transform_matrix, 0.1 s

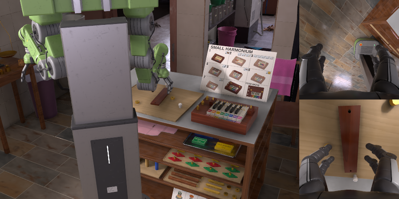R 434 -358 841, 0 0 -100, 54 84 0, 84, tips 18 -51 147, 18 50 147, -18 50 147, -18 -50 147. L 398 349 1011, 0 0 -100, 0 -100 0, 126, tips 18 74 147, 18 -74 147, -18 -74 147, -18 74 147. Base. Camera -1388 -14 1715, 88 -13 -45, -16 -99 -4
right matrix: -0.845 0.536 -0.002 0.434 0.536 0.845 -0.003 -0.358 0.000 -0.004 -1.000 0.841; gripper: 0.084; thumb: 0.018 -0.051 0.147; index: 0.018 0.050 0.147; middle: -0.018 0.050 0.147; ring: -0.018 -0.050 0.147
left matrix: 1.000 -0.001 -0.001 0.398 -0.001 -1.000 0.001 0.349 -0.001 -0.001 -1.000 1.011; gripper: 0.126; thumb: 0.018 0.074 0.147; index: 0.018 -0.074 0.147; middle: -0.018 -0.074 0.147; ring: -0.018 0.074 0.147
base: 0.000 0.000 0.000

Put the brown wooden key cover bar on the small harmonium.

right matrix: -0.845 0.535 -0.002 0.440 0.535 0.845 -0.003 -0.358 0.000 -0.004 -1.000 0.841; middle: -0.018 0.051 0.147
left matrix: 1.000 -0.001 -0.002 0.398 -0.001 -1.000 0.002 0.349 -0.002 -0.002 -1.000 1.011
